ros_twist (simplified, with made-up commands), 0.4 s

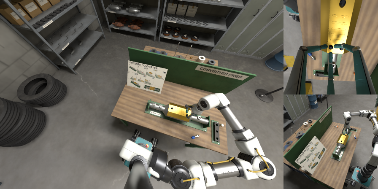R 467 -259 166, 1 -1 -100, 95 -32 1, 26, tips 0 -19 199, 17 9 199, -17 10 199. Base. Camera 97 17 990, 41 19 -89, 41 -91 -1

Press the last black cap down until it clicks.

twist: {linear: {x: -0.002, y: 0.001, z: 0.000}, angular: {x: 0.01, y: 0.02, z: 0.00}}
gripper: {position: 0.020}
thumb: {thumb_x: 0.000, thumb_y: 0.012, thumb_z: 0.000}
index: {index_x: -0.007, index_y: -0.005, index_z: 0.000}
middle: {middle_x: 0.010, middle_y: -0.005, middle_z: 0.000}
cmd_vel: {linear: {x: 0.000, y: 0.000}, angular: {z: 0.000}}
